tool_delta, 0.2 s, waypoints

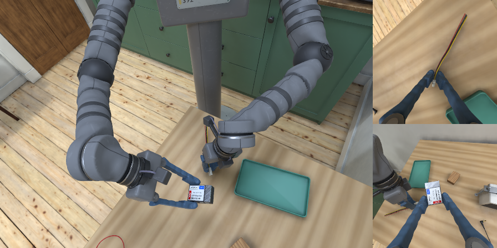R -58 546 140, 63 77 -8, -16 2 -99, 40. L -12 692 263, -29 96 5, 93 27 27, 6. Camera 718, -11 84 53, 99 13 0

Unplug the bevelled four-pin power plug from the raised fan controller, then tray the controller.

R500499500500501500490 L500500499500500500540
